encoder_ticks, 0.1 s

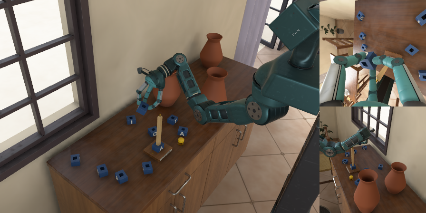R joints 25 45 81 77 -103 130, 591 -34 266, 13 52 -84, -39 -75 -53, 28, tips 0 -28 153, 7 4 146, -26 15 153. Torso joints 762. Base. Camera -46 841 1094, 42 -67 -61, -82 -56 5
2329,2556,2972,2923,881,3531,28,0,-28,153,7,4,146,-26,15,153,762,0,0,2048

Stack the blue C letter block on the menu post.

2360,2530,3065,2894,871,3736,13,0,-9,145,3,1,143,-4,-3,141,762,0,0,2048
